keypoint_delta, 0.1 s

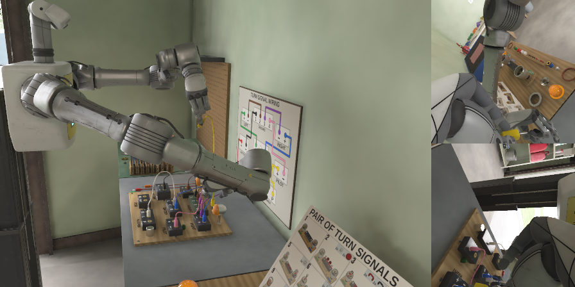R 12 474 1054, -5 71 70, -100 0 -7, 14, tips 15 29 134, 17 72 135, 7 47 80, -11 44 71. L -43 229 1096, 26 96 4, -13 0 99, 1, tips 16 -37 134, 17 -61 135, 7 -49 67, -11 -46 60. Base. Camera 680, 1 27 96, 100 -3 0

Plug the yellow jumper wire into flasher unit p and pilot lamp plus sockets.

R495513511498499501507498503t500500500i500500500m500500500r500500500 L500500500501500496499500505t501492498i501508497m500500500r500501501 B500500500
